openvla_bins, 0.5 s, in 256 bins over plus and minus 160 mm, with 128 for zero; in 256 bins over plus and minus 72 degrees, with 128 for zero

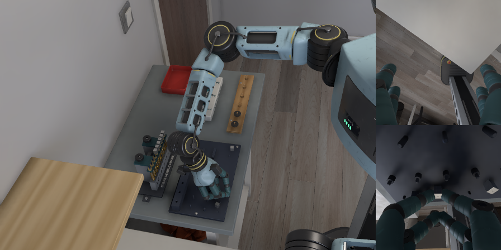R 100 202 1234, 51 68 52, 34 -72 61, 4, tips 18 -10 130, 19 10 130, -19 6 130, -19 -4 130. L 191 338 737, 11 67 73, -35 -66 66, 112, tips 19 66 131, 19 -66 131, -19 -66 131, -19 66 131. Base. Camera 1072, -11 -68 -73

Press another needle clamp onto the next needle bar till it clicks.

111 103 114 126 116 115 0 128 128 128 128 128 128 128 128 128 128 128 128 128 128 128 128 128 128 255 128 128 128 128 128 128 128 128 128 128 128 128 128 128 128
